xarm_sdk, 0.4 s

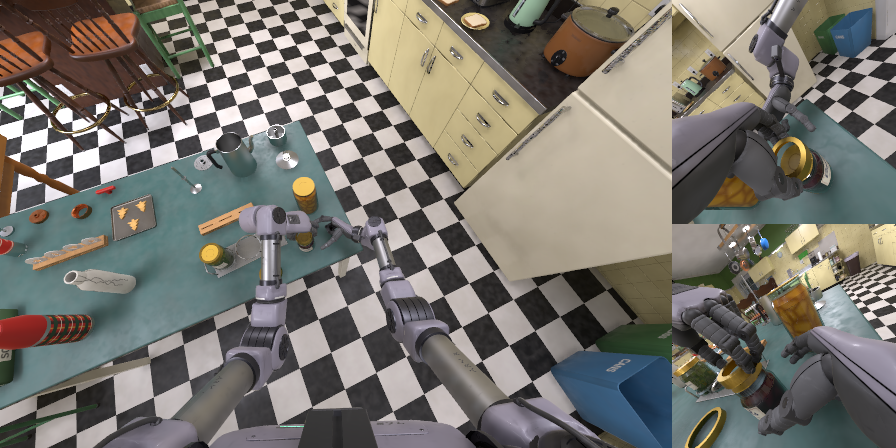R 496 55 67, -30 87 -39, 95 32 0, 88, tips 15 -5 124, 25 98 125, 5 98 126, -11 40 66, -27 38 60. L 478 108 117, 0 0 -100, -28 96 0, 55, tips 14 -11 125, 24 -82 126, 5 -81 125, -12 -43 56, -28 -40 51. Base. Camera 216 -2 888, 37 -1 -93, -3 -100 0
right.set_servo_cartesian([495.6, 54.6, 66.6, 179.7, -66.8, 109.2])
right.set_gripper_position(778)
right.move_thumb(15.3, -4.7, 124.4)
right.move_index(25.2, 98.1, 125.4)
right.move_middle(5.0, 98.2, 125.5)
right.move_ring(-11.3, 40.0, 65.9)
right.move_little(-27.1, 37.7, 59.7)
left.set_servo_cartesian([478.1, 107.9, 117.0, 180.0, 0.2, -164.0])
left.set_gripper_position(487)
left.move_thumb(14.3, -11.4, 124.6)
left.move_index(23.6, -81.6, 125.5)
left.move_middle(5.0, -81.2, 125.2)
left.move_ring(-11.8, -42.9, 55.7)
left.move_little(-27.7, -40.0, 50.9)
base.move(0.0, 0.0, 0.0)

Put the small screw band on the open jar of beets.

right.set_servo_cartesian([485.6, 83.8, 52.6, 179.7, -66.8, 109.1])
right.set_gripper_position(690)
right.move_thumb(15.3, 0.3, 124.4)
right.move_index(25.2, 93.1, 125.4)
right.move_middle(5.0, 92.6, 125.5)
right.move_ring(-11.3, 40.0, 66.0)
right.move_little(-27.1, 37.7, 59.4)
left.set_servo_cartesian([476.9, 107.4, 105.3, 179.8, -0.5, -162.2])
left.set_gripper_position(357)
left.move_thumb(16.3, -32.7, 121.6)
left.move_index(22.7, -69.3, 124.4)
left.move_middle(5.0, -69.9, 123.1)
left.move_ring(-11.7, -43.0, 55.7)
left.move_little(-27.5, -40.1, 50.8)
base.move(0.0, -0.2, 0.0)
